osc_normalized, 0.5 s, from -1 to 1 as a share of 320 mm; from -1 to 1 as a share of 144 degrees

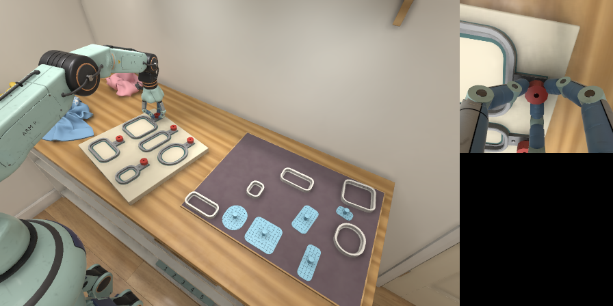R 661 199 869, 0 1 -100, 85 -52 0, 20, tips 0 -18 146, 16 10 146, -15 10 146. Base. Camera 78 -535 1551, 60 34 -72, 53 -85 4

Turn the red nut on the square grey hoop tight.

[0.002, 0.000, 0.000, -0.001, 0.004, -0.120, 0.92, 0.000, 0.000, 0.000, 0.000, 0.000, 0.000, -0.003, -0.004, 0.000, 0.000, 0.000, 0.000]
